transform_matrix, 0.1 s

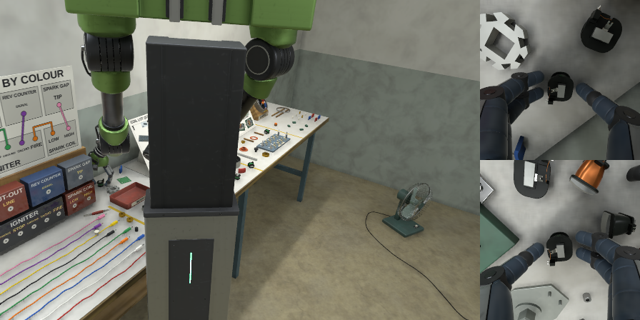R 454 62 21, 0 0 -100, -30 95 0, 39, tips 0 -29 145, 12 27 147, -12 27 147. L 565 382 21, 0 0 -100, 9 100 0, 39, tips 0 29 145, 12 -28 147, -12 -28 147. Base. Camera -962 52 914, 88 -18 -45, -16 -98 9
right matrix: -0.953 -0.302 -0.002 0.454 -0.302 0.953 0.004 0.062 0.001 0.005 -1.000 0.021; gripper: 0.039; thumb: 0.000 -0.029 0.145; index: 0.012 0.027 0.147; middle: -0.012 0.027 0.147
left matrix: -0.996 0.086 0.001 0.565 0.086 0.996 -0.004 0.382 -0.001 -0.004 -1.000 0.021; gripper: 0.039; thumb: 0.000 0.029 0.145; index: 0.012 -0.028 0.147; middle: -0.012 -0.028 0.147
base: 0.000 0.000 0.000

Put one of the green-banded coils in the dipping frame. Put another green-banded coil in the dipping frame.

right matrix: -0.953 -0.302 -0.002 0.454 -0.302 0.953 0.005 0.062 0.001 0.005 -1.000 0.020; gripper: 0.035; thumb: 0.000 -0.025 0.145; index: 0.012 0.023 0.147; middle: -0.012 0.023 0.147
left matrix: -0.996 0.086 0.001 0.565 0.086 0.996 -0.003 0.382 -0.001 -0.003 -1.000 0.021; gripper: 0.036; thumb: 0.000 0.025 0.146; index: 0.012 -0.024 0.147; middle: -0.012 -0.024 0.147
